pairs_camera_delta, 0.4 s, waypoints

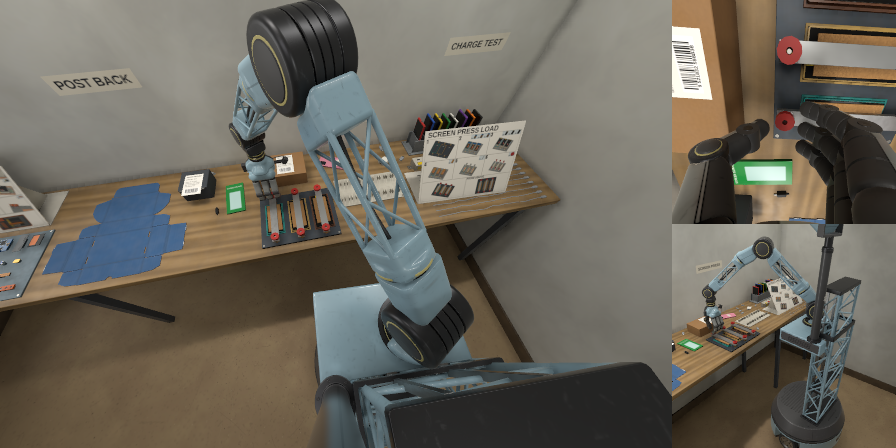R -277 -146 939, 0 52 86, 21 84 -51, 38, tips 0 -32 176, 30 29 178, 0 29 178, -30 29 178. Base. Camera 805, 0 -53 -85

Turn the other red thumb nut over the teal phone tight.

position x=-1 y=+11 z=+13 rotation rx=+0.0 ry=+0.0 rz=+0.4 grip=+1 thumb thumb_x=+0 thumb_y=+1 thumb_z=+0 index index_x=+0 index_y=+0 index_z=+0 middle middle_x=+0 middle_y=+0 middle_z=+0 ring ring_x=+0 ring_y=-2 ring_z=+0 | base forward=+0 left=+0 turn_left=+0.0
